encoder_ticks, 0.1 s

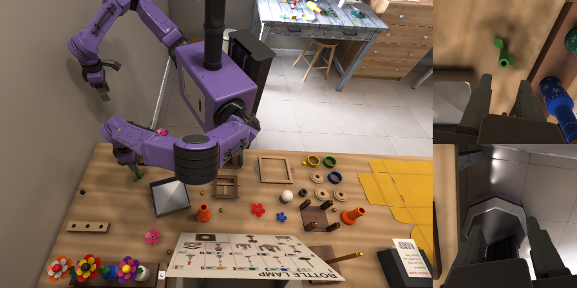R joints 152 51 38 118 -31 -93 86, 431 -239 203, 0 0 -100, -20 -98 0, 48. L joints 128 29 53 115 -43 -76 69, 426 92 111, 0 0 -100, -35 -94 0, 31. Torso joints 650. Base. Camera 382 580 833, -32 -49 -81, -87 48 5
3773,2631,2485,3387,1699,989,3026,48,3503,2383,2653,3354,1559,1184,2836,31,650,0,0,2048

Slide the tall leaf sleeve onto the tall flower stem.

3774,2631,2485,3387,1701,988,3026,48,3483,2381,2643,3353,1529,1204,2832,31,649,0,0,2048
